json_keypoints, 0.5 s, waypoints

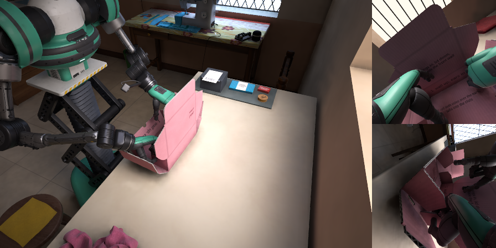R 494 -162 34, 63 -7 -77, 12 99 0, 0, tips 18 37 105, 19 51 107, 6 46 62, -10 43 56, -22 42 51. L 465 -20 114, 22 -9 -97, -97 3 -22, 96, tips 15 12 123, 24 -106 124, 6 -106 125, -10 -40 67, -21 -39 60. Base. Camera 805 -620 697, -30 69 -66, 92 40 0
{"right": {"points": [417.8, -153.5, 126.2, 492.4, -172.1, 33.6, 494.8, -152.3, 33.6], "thumb": [17.7, 37.0, 105.5], "index": [19.3, 51.3, 106.6], "middle": [6.5, 45.5, 62.0], "ring": [-10.3, 43.0, 56.1], "little": [-21.9, 41.5, 50.8]}, "left": {"points": [438.1, -8.7, 230.2, 408.2, -18.1, 100.7, 521.2, -21.3, 126.7], "thumb": [15.0, 12.3, 123.0], "index": [23.6, -105.7, 124.1], "middle": [5.8, -106.3, 125.4], "ring": [-9.9, -40.1, 66.5], "little": [-21.5, -38.8, 60.0]}, "base": [0.0, 0.0, 0.000]}

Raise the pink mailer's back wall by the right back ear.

{"right": {"points": [418.7, -153.6, 117.7, 492.4, -172.4, 24.3, 494.7, -152.3, 24.3], "thumb": [21.2, 55.0, 95.3], "index": [23.6, 35.3, 94.6], "middle": [6.5, 45.2, 62.8], "ring": [-10.4, 43.2, 55.9], "little": [-21.2, 40.7, 51.6]}, "left": {"points": [390.2, 18.2, 237.6, 402.8, 19.3, 104.9, 501.5, 29.1, 165.0], "thumb": [14.8, 12.5, 123.2], "index": [23.6, -105.9, 124.1], "middle": [5.5, -106.4, 125.5], "ring": [-10.0, -39.3, 67.0], "little": [-21.4, -39.3, 59.8]}, "base": [0.0, 0.1, 0.000]}
